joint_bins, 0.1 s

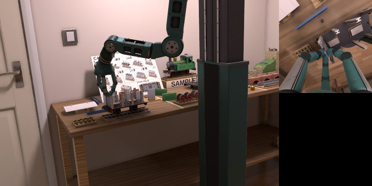R joints 33 1 102 -19 -67 -155, 363 -233 128, -4 -3 -100, -54 84 0, 6, tips 0 -10 153, 12 7 153, -9 5 153. Torso joints 843. Base. Camera 706 1045 436, -36 -90 -24, -92 38 -7

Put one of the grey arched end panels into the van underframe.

128 128 128 128 128 128 30 128 126 128 129 129 128 127 129 128 128 128 128 128
